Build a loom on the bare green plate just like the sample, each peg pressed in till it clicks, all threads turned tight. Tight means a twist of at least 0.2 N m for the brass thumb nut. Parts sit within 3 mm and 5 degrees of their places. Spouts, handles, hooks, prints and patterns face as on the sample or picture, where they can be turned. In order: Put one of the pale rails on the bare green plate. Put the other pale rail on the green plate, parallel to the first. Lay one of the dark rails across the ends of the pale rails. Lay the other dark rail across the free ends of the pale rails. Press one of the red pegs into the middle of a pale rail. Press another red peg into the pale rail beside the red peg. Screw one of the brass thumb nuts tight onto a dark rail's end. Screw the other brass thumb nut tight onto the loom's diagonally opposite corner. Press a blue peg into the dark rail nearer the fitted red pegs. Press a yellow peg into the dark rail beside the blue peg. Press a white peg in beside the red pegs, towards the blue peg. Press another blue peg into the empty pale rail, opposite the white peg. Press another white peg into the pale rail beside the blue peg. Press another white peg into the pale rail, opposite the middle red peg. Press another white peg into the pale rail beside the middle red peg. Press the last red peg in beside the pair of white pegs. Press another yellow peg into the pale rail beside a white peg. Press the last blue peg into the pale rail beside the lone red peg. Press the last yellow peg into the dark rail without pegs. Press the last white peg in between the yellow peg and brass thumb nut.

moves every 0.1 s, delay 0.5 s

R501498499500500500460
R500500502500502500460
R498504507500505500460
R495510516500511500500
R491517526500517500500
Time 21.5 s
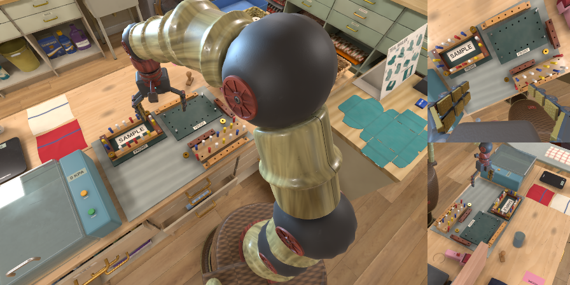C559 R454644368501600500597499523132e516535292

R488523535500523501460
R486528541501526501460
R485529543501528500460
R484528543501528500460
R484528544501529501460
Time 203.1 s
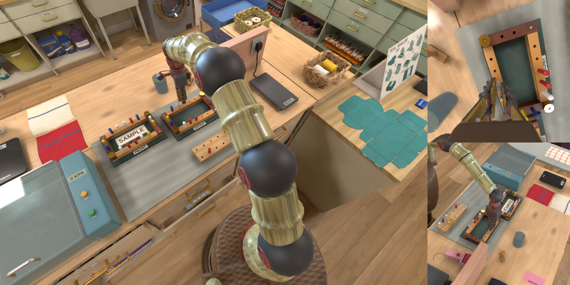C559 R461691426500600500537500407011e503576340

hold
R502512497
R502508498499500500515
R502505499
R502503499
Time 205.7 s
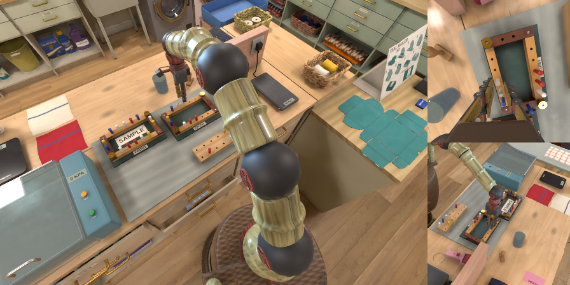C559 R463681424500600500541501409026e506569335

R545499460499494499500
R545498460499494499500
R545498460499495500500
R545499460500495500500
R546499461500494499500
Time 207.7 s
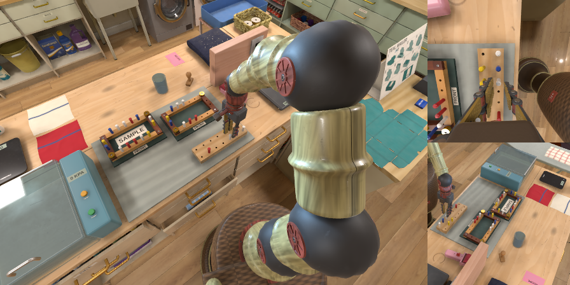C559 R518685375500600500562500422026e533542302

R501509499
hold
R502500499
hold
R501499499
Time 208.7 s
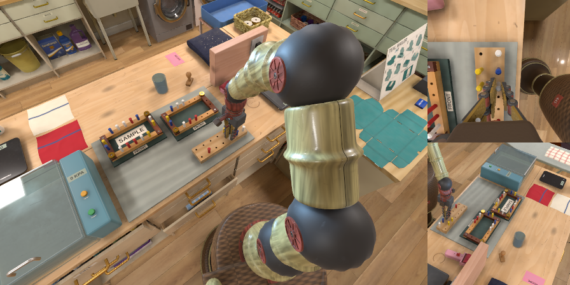C559 R518692375500600500563500422011e532545306

R501493499500501500500
R501485499500502500500
R501472499500503501500
R501463499500505501500
R497459503500506500500
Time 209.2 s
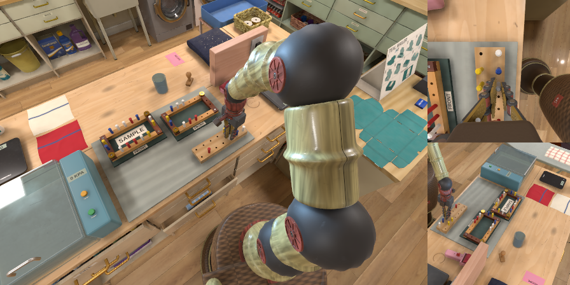C559 R518692375500600500563500422011e532545306

R491464509499505500500
R480476520499505500500
R470489529499506500500
R463497535500507500500
R461499537500507500500
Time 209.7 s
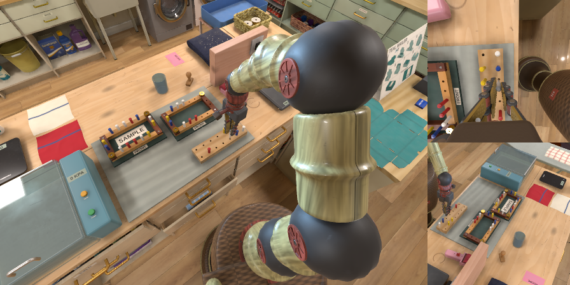C559 R518679375500600501557501418011e534539298

R462498536501508501500
R462498535501507501500
R465500533501507501500
R469505530501506501500
R478516522501505501500
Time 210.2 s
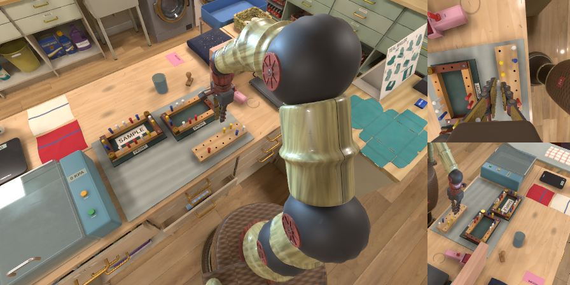C559 R503673390501600499548499412011e527543308

R488524512501503501500
R497524503
R501516500
hold
R502501499
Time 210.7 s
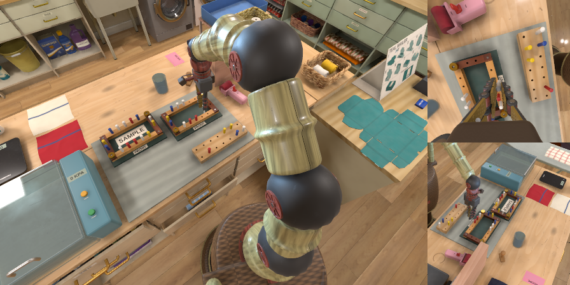C559 R486676406501600499538499408011e518552321

hold
hold
hold
R501503499
R502508498
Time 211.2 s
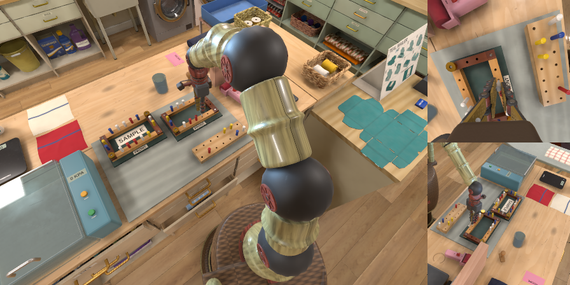C559 R485684407500600500537500407011e517556324

R502507498
R502502499
hold
hold
R501504499
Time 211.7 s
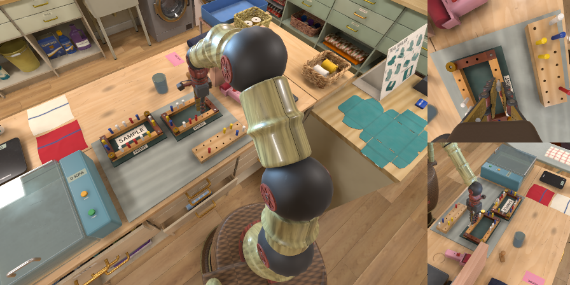C559 R485686407500600500537500407011e517557325

R501511499
R501515499
R501514499
R502513497
R502515496
R502516496
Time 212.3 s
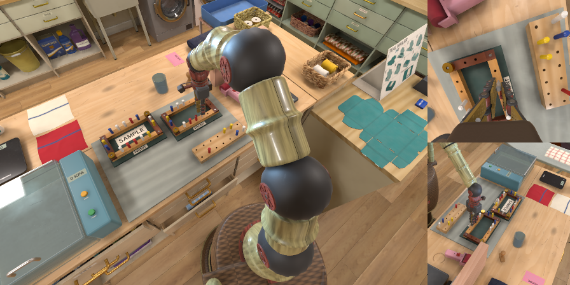C559 R485689407500600500537500407011e516558327

hold
hold
R502511497
R502507497499500500515
R502504498
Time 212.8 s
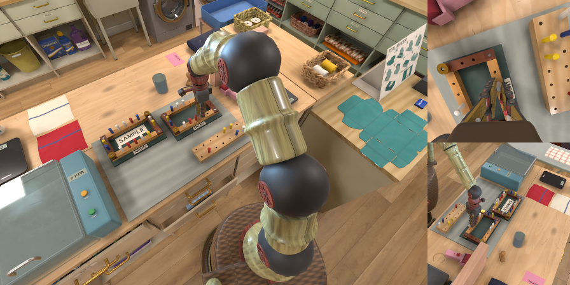C559 R484692408500600501537501407011e515560329

R502502498
hold
hold
hold
hold
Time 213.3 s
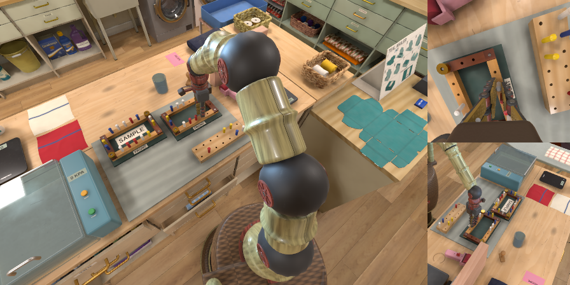C559 R485692408500600500537500407011e515560329

R501497499
hold
hold
hold
R501492499
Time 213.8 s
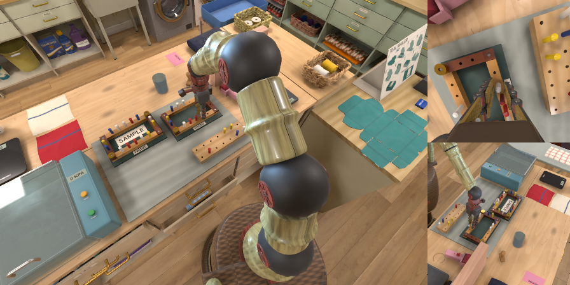C559 R485693406500600500537500407026e516560328

R502484499
R502472498
R502465494
R504468483
R506479470
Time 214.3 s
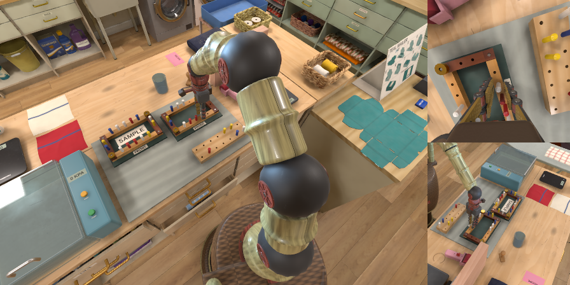C559 R485692406500600500537500407026e516559327

R509490457
R511496448
R512499444
R512499443
R511498444
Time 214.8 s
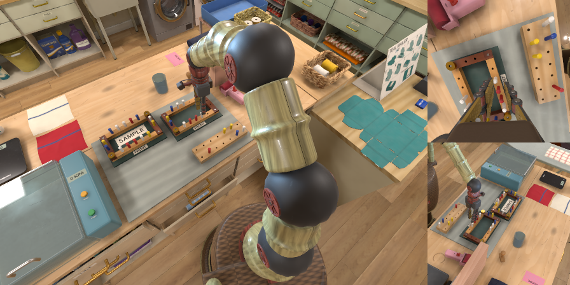C559 R486679400500600500537500407026e519551318

R511500445499500499500
R510505452
R509511461
R506514477
R503513490
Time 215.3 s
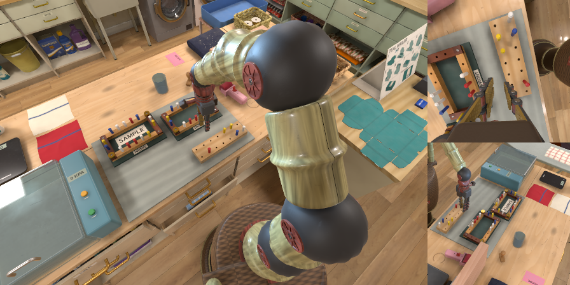C559 R491679374500600501537501407026e524541300

R501508498
R501502499
hold
hold
hold
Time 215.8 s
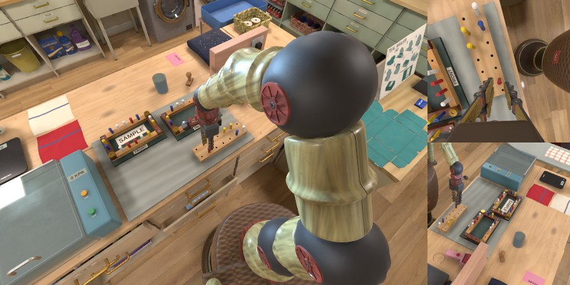C559 R494684358501600500537500407026e526539293

R501502500
R501506500
R502512499
R502515499500500501474
R502514499
